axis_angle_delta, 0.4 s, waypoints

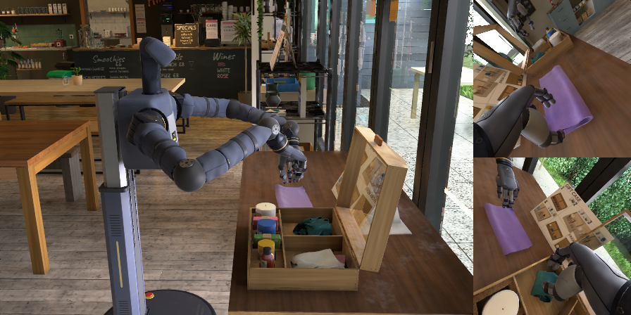R 559 -223 194, 1 0 -100, 82 57 1, 30, tips 15 24 124, 24 69 125, 6 69 125, -10 40 66, -21 39 60. L 585 155 63, 0 -10 -99, -10 99 -10, 56, tips 15 -11 124, 24 -82 125, 6 -83 125, -10 -40 66, -21 -39 60. Base. Camera 458 -1743 743, -5 95 -30, 100 5 -2

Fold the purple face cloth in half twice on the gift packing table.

right position: 0.0 0.0 0.0; thumb: 0.0 0.0 0.0; index: 0.0 0.0 0.0; middle: 0.0 -0.1 0.1; ring: 0.0 0.0 0.0; little: 0.0 0.0 0.0
left position: 0.0 0.1 -4.6; rotation: -0.31 -0.07 -0.95 1.6; thumb: 0.0 -0.1 0.0; index: 0.0 0.0 0.0; middle: 0.0 0.0 0.0; ring: 0.0 0.1 0.0; little: 0.0 0.0 -0.1
base: 0.0 0.0 0.0
